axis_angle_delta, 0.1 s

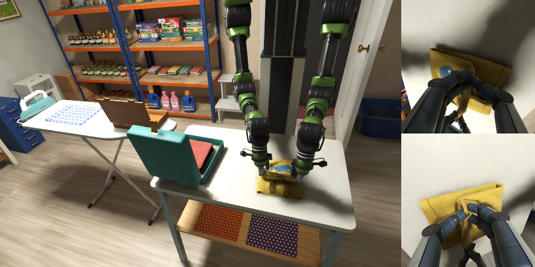R 578 -3 73, -35 12 -93, -94 -1 35, 0, tips 0 -10 145, 12 6 147, -12 5 147. L 584 130 73, -34 -13 -93, 93 11 -36, 0, tips 0 8 145, 12 -3 146, -12 -3 147. Base. Camera 1358 75 846, -74 -34 -58, -34 93 -12

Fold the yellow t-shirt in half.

right position: 2.0 0.1 -0.8; rotation: 0.07 0.78 -0.62 0.8; thumb: 0.0 1.0 -0.4; index: 0.0 -0.8 -0.4; middle: 0.0 -0.9 -0.4
left position: 2.1 0.1 -0.7; rotation: -0.01 1.00 0.01 0.8; thumb: 0.0 -1.7 -0.9; index: 0.0 1.3 -0.7; middle: 0.0 1.6 -0.8
base: 0.0 0.0 0.0
